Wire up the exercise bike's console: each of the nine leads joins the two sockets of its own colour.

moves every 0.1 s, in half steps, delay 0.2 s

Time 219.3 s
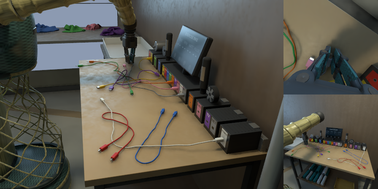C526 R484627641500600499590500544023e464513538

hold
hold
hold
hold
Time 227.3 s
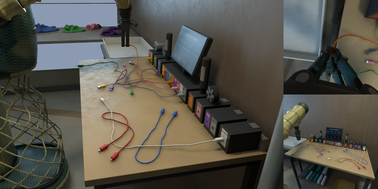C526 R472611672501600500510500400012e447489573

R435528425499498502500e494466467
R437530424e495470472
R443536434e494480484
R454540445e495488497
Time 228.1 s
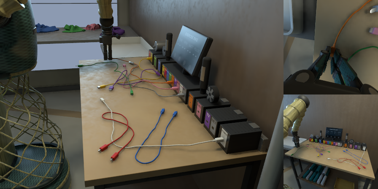C526 R449626646500600500510500401012e445480566

hold
hold
hold
hold
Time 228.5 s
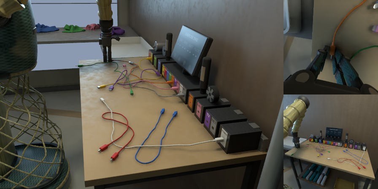C526 R449627646500600500510500401023e445480566

R500500500
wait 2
R500482500
R502462501498500499503
R509440496498506499500
R521432491500514500508e492466459
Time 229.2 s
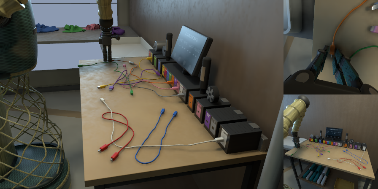C526 R449621646500600500510500400026e444478565

R553448479500534500500e501478455
R585470468499552502511
R607482462499566502500
R617488456500574500510e507500473
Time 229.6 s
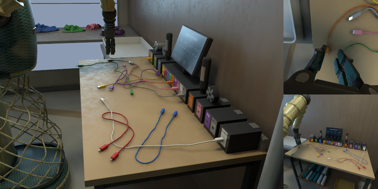C526 R459612642500600500486500401045e443472557

R615492455501574498500e510506478
R606502459500566500500e511514488
R580520471498544499500e515522500
R550534482499522498500
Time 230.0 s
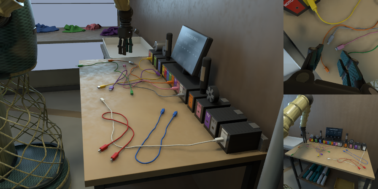C526 R484610633499600500438500422054e445474552

R523528491
R507514498501502498500
hold
hold
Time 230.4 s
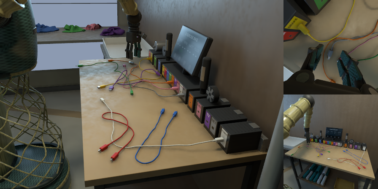C526 R491616630500600500430500429055e448478553

hold
R501512498500502500471
R502524494500506500470
R502538494500508500500
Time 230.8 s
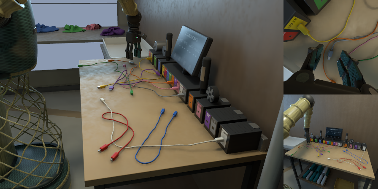C526 R491617630500600500429500429054e448478553

R502544494500508500500
R501538496e510522509
R500522500e507516504
Re503508503
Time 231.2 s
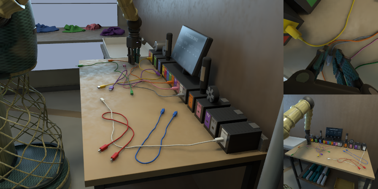C526 R491625629500600500426500433024e450483556

R498502499
R498500499500500500475
R500500500
hold
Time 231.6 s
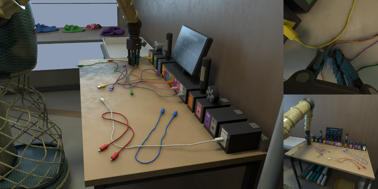C526 R491626629500600500426500433024e450483556

hold
hold
hold
R498486499
R495468497500494500500
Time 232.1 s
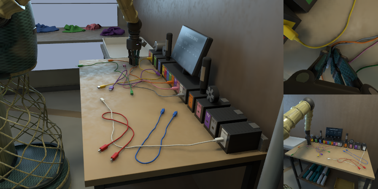C526 R491626629500600500426500433012e450484556

R482446489500480500500e488464468
R466434479500464500500e486456451
R447442464500454500500e485452440
R436456450500448500500e484456434
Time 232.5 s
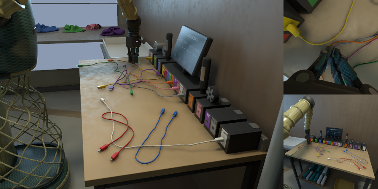C526 R489618627500600500433500425012e447476550

R439458441498446501500e485460424
R446452436498446501500e483464413
R457444433499448502500e481468404
R464438433499448502500e479472397
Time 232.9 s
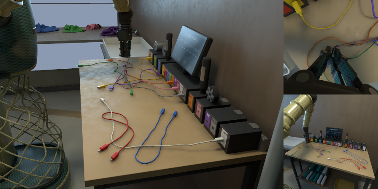C526 R476608617501600500467500406012e443466534

R471436430499448502500e478476395
R475438428498448501500e476482393
R481444423498448501500e477492389
R487454416499448502500e476502386
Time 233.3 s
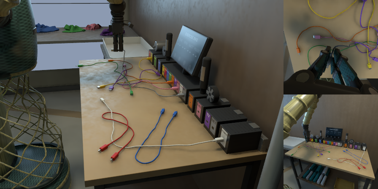C526 R468595602501600501505501400012e438461511

R493464409499448502500e474510384
R495472406498448499500e474518384
R498482404498448499500e473526388
R503490402498448501500e470532391
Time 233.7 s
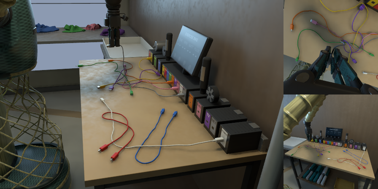C526 R465585583500600501543500410012e432462485

R505496400498450501500e467536394
R507498401498450501500e465540396
R507502401498450499500e462544399
R507508401498450499500e461546405
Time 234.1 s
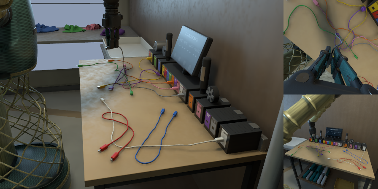C526 R465583563500600500574500433012e425470462

R509512403498450501500e459548411
R512514404498450501500e458552417
R515516403498450499500e453554420
R515516403500452500500e452556423
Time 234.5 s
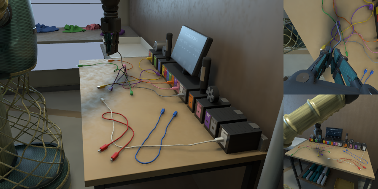C526 R467585542500600500594500465012e416481441

R517520403498452501500e454556430
R523524405498452501500
R526528410497452512500
R529530412494454521500
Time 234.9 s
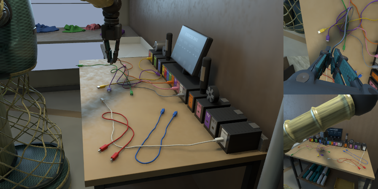C526 R470589521500600500600500502012e405494426

R534534416490454530500e527518509
R540538419485452535500e550510530
R542542424480452538500e569500551
R545546429475454539500
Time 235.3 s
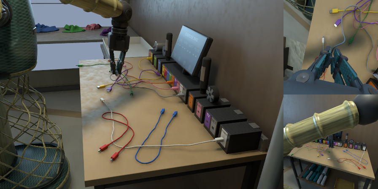C526 R476596502483598494592518536012e409499426

R548550434472454538500
R551552439468454535500
R550554441465454532500e592514592
R550556443463454530500e586524590
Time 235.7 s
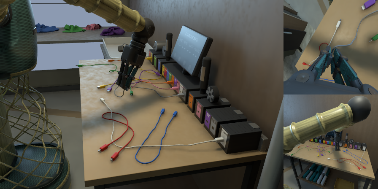C526 R486606486463587468565549558012e427498442

R546560444463456523500e576528588
R545556448464460520500e566530581
R535540460467470514500e553530567
R525526474475480510500
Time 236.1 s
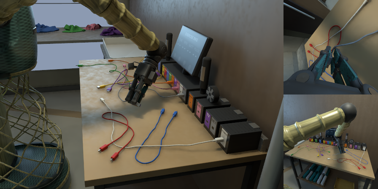C526 R496618473462567436533575558012e444504460

R514518485484488504500
R505512495494496500510
R499506502498500499507
R499502502
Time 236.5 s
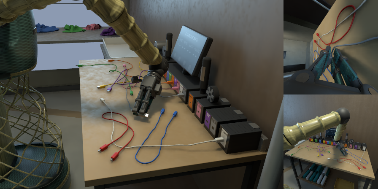C526 R501624468467553422521585549012e449508467

hold
hold
hold
R499498498514500493500
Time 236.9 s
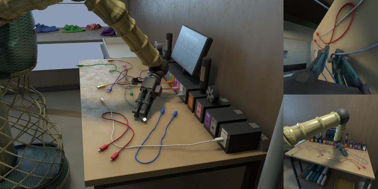C526 R501624468467553422521585549019e450508468

R499496498528500489506
R497494495535500486500e448486422
R499496498535500484511
R499498502533500486500
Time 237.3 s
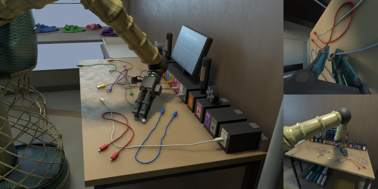C526 R501624468470564429525577559024e443506458

R502496507530500487503
R505494514528500489500
R507490520525500490503e467506458
R505472530526506488500e462502457
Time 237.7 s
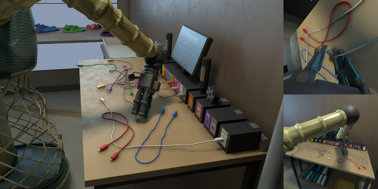C526 R501624468478582447532558575034e433505445

R502450540528514487504e452496453
R492436556531526483500
R477440573532538481505
R460460591528552480500e455498459
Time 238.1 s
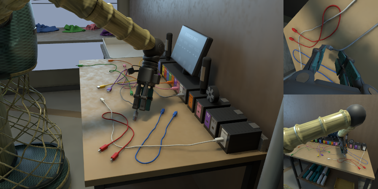C526 R502616476483593466542538582041e424504435

R445482601526562478505e458504462
R438494602523568475500e460506465
R437498601519568474503e464506470
R436500603513568483500e492492498
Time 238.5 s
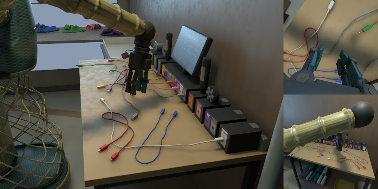C526 R493609495491599491576512563052e414504427

R436506605506568493500e520474526
R439514608501564498500e543470548
R441524609499558502500e557474560
R445528601501552502500e560476565
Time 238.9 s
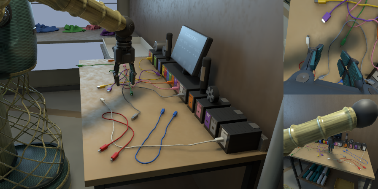C526 R480609518501600500598499519055e417500431

R452528591502546501500e555478566
R463522569500534500500e543488550
R476514545500522500500
R488508522
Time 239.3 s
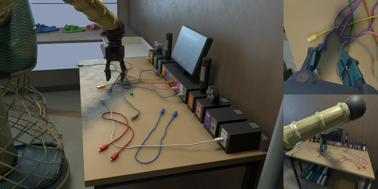C526 R469614538500600500598499482055e428496445

hold
hold
hold
hold
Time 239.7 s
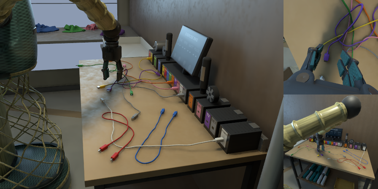C526 R467616542500600500597499476055e430495447

R495504488500498500477
R489510472500496500500
R481518456500494500500
R479526447500492500500e467526452
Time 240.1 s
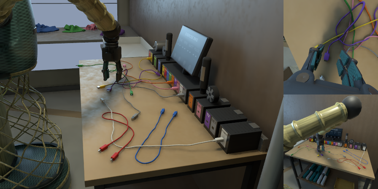C526 R466617539500600500597500477032e429496445

R484536459500494500500
R491542479500496500500
R497536495
R498524499
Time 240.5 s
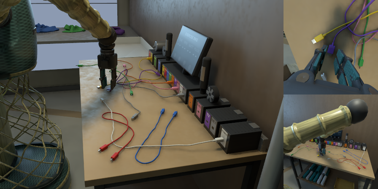C526 R462624531500600500598500482032e425501438

R498512499
hold
hold
R500502500499500502468
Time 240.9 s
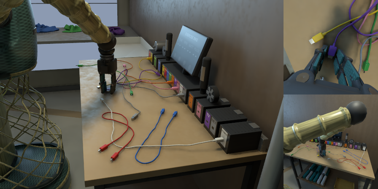C526 R462627530500600500598500482032e426502438

hold
hold
hold
hold
